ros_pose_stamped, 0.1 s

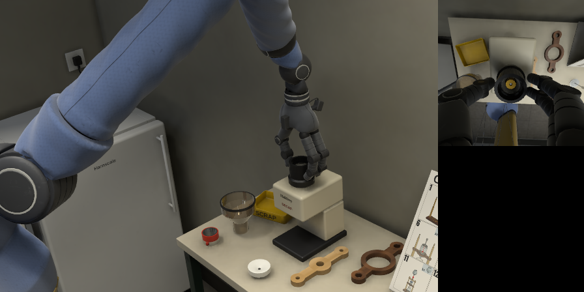R 556 -690 241, 1 1 -100, -70 -72 -1, 63, tips 0 -44 177, 15 42 178, -15 41 178. Camera -823 -811 1008, 87 21 -45, 17 -98 -12
pose: {position: {x: 0.5558, y: -0.6901, z: 0.2408}, orientation: {x: -0.927, y: 0.375, z: -0.002, w: 0.006}}
gripper: {position: 0.0627}
thumb: {thumb_x: 0.0000, thumb_y: -0.0439, thumb_z: 0.1768}
index: {index_x: 0.0152, index_y: 0.0415, index_z: 0.1784}
middle: {middle_x: -0.0152, middle_y: 0.0411, middle_z: 0.1778}

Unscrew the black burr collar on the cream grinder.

pose: {position: {x: 0.5568, y: -0.6894, z: 0.2409}, orientation: {x: -0.824, y: 0.567, z: -0.002, w: 0.005}}
gripper: {position: 0.0632}
index: {index_x: 0.0152, index_y: 0.0427, index_z: 0.1784}
middle: {middle_x: -0.0152, middle_y: 0.0417, middle_z: 0.1778}
